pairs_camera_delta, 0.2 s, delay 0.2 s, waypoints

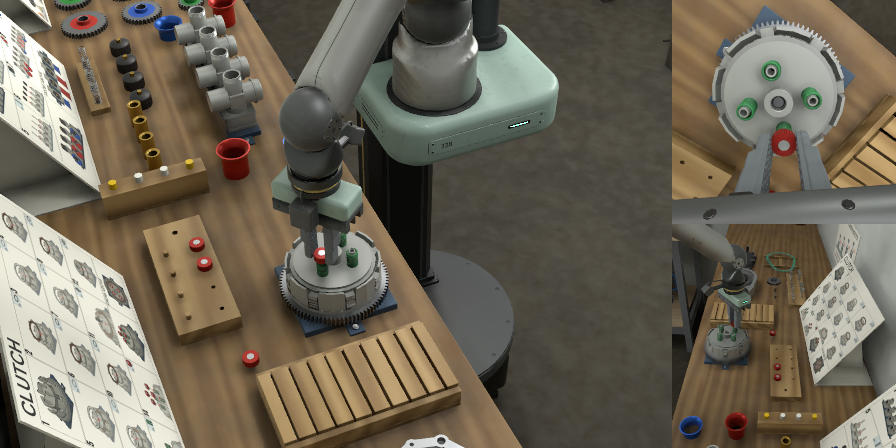R -20 37 1302, 5 73 68, 87 30 -38, 21. Base. Camera 1024, -5 -73 -68

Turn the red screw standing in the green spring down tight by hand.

position x=+1 y=+1 z=+0 rotation rx=+0.0 ry=+0.1 rz=+0.0 grip=-21 | base forward=+1 left=+0 turn_left=+0.0
